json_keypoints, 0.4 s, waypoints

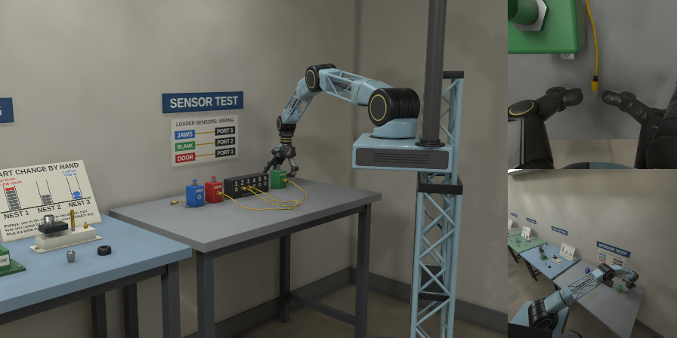R 613 -704 890, 1 0 -100, 85 -53 1, 26, tips 0 -26 158, 30 125 157, 0 24 160, -30 123 159. Base. Camera 3 1891 1397, 28 -94 -17, -96 -29 0
{"arm": {"points": [611.1, -703.3, 1009.9, 593.0, -691.3, 889.6, 632.2, -715.9, 890.2], "thumb": [0.0, -25.8, 157.7], "index": [30.3, 124.7, 156.8], "middle": [0.0, 23.8, 160.1], "ring": [-30.3, 122.7, 158.9]}, "base": [0.0, 0.0, 0.000]}

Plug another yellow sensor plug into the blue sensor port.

{"arm": {"points": [618.6, -704.2, 969.2, 600.3, -691.9, 848.9, 640.0, -717.0, 849.4], "index": [30.3, 124.1, 157.4], "middle": [0.0, 23.8, 160.0], "ring": [-30.3, 125.3, 156.4]}}
